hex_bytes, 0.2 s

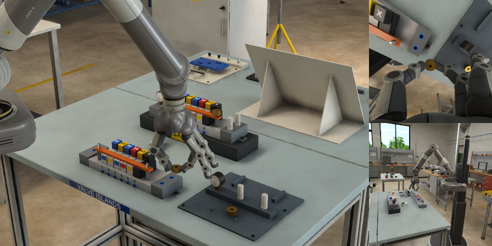R -41 822 1509, 1 100 0, 98 -1 -20, 22, tips 0 -24 175, 30 101 174, 0 21 177, -30 95 176. Base. Camera 938, -1 42 91, 100 2 0

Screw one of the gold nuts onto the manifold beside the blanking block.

89E6E57C780280F3D1F368008008008008167EF800800800800800800800800800
